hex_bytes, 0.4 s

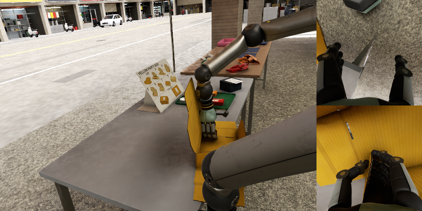R 209 589 958, 14 99 -6, -44 1 -90, 0, tips 0 -7 140, 23 14 147, 0 8 144, -23 2 142. L 113 597 427, 6 97 23, -25 24 -94, 126, tips 0 75 145, 23 -74 146, 0 -74 147, -23 -74 146. Base. Camera 614, -4 39 92, 100 9 0

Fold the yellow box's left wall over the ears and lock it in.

800800800800800800FFF800800800800800800800800800800800800A0A72291F800800800000800800800800800800800800800800800800800800800
